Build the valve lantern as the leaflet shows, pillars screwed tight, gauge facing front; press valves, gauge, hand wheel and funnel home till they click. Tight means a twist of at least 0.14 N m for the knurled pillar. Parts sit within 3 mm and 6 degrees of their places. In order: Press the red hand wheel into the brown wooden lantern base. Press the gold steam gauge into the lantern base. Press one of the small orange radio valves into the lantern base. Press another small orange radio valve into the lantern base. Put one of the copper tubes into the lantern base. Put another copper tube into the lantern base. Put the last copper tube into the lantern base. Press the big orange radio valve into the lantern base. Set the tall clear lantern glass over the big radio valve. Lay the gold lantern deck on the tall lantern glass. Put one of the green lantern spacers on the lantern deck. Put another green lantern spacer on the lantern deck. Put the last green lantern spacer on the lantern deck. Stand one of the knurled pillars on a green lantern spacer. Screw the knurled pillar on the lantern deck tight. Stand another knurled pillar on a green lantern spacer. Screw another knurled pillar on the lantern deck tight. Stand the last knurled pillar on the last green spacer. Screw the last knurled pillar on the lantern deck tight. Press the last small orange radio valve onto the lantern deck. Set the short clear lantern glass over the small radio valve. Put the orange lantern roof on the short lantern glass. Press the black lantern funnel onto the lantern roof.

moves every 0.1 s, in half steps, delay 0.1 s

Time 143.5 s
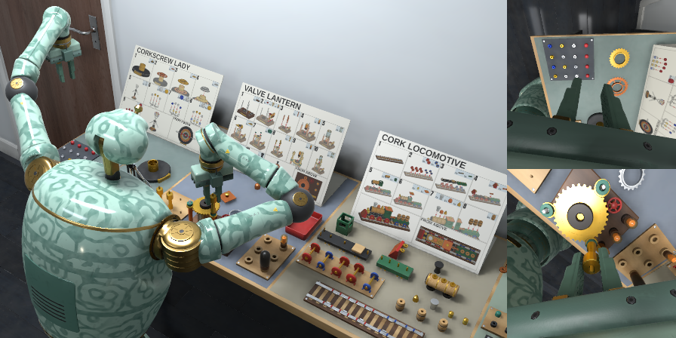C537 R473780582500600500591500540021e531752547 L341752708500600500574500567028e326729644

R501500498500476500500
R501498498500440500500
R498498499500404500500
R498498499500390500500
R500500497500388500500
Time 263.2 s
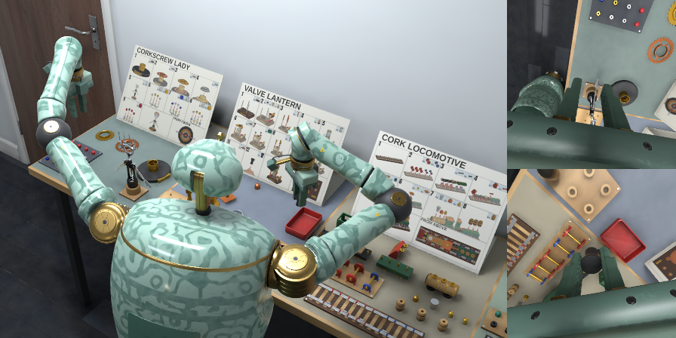C537 R528773579501600500460500591024e587743545 L364752653500600500555500584028e365729588

R377468523
R377468523
R377470523
R377470523502502501500
R377468523
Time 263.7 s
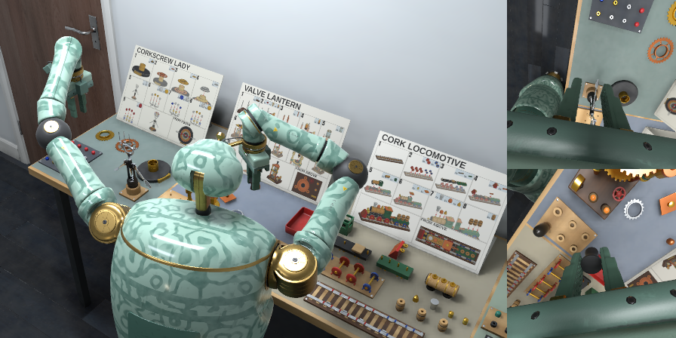C537 R495765586501600499460501592024e559735563 L364752653500600500555500584028e365729588

R378470522
R384474521
R408484517
R433496512
R464502506
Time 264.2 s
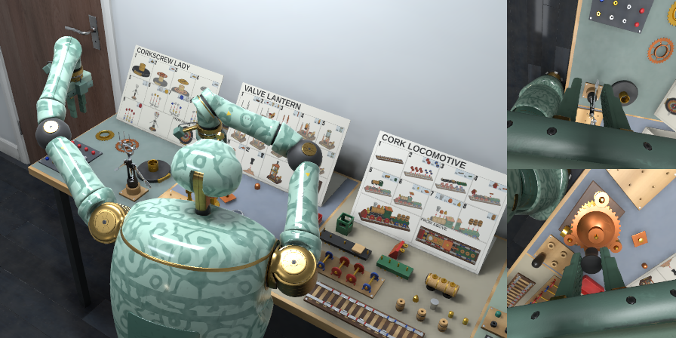C537 R468759591501600499460501592024e532728568 L364752653500600500555500584028e365729588

hold
R498500499
hold
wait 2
R500506497
R500514497
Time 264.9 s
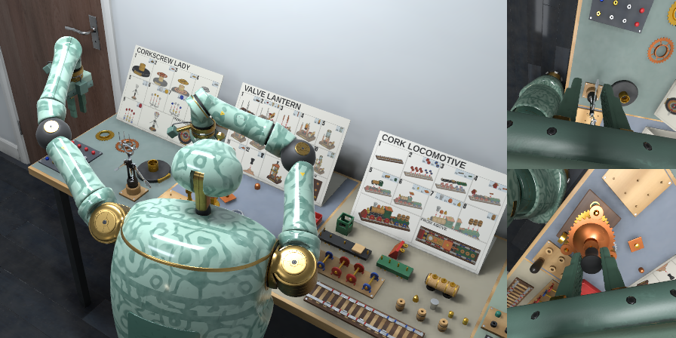C537 R467760592500600500460500592024e531729568 L364752653500600500555500584028e365729588

R498516499
R500514500
R501514498e502518507
R500514497
R498514499
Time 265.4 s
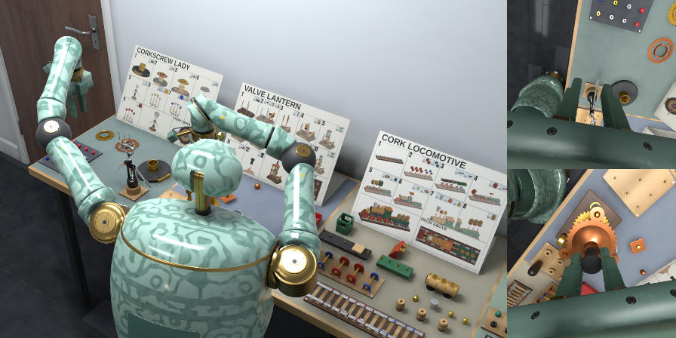C537 R467764592500600500460500592024e532733570 L364752653500600500555500584028e365729588

R498520499
R500520497
hold
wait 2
R500510497
R500500497
